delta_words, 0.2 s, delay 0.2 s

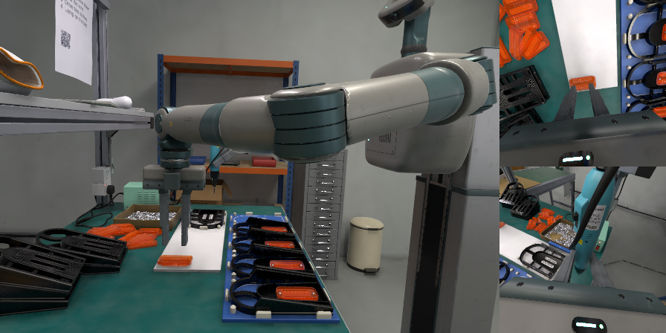R -128 150 1189, -76 58 -31, -38 0 93, 36. L -159 262 678, 0 100 0, 100 0 4, 31. Base. Camera 328, 0 13 99, 100 -4 0

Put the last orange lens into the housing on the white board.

R right 1 up 2 tipaway 0 close 10 L down 18 tipnear 1 open 36 B500500500
